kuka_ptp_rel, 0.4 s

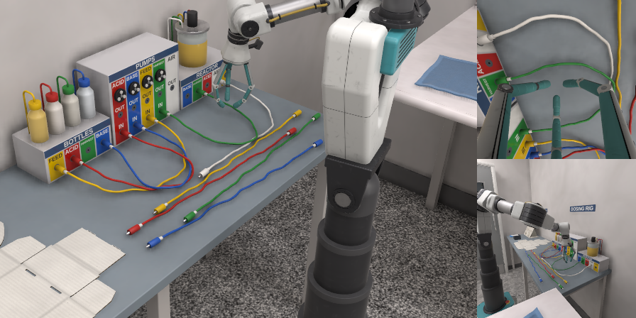R joints 52 72 -73 108 66 -70 -89, 515 -447 844, 13 -3 -99, -60 80 -10, 28, tips 0 -20 199, 18 11 199, -18 10 199. Torso joints 427. Base. Camera -275 1092 1795, 37 -75 -55, -89 -46 3

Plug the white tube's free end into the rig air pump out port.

PTP_REL {A1 -0.19, A2 -1.34, A3 -1.47, A4 6.20, A5 -1.36, A6 -3.07, A7 -9.29}
GRIP(28.3)
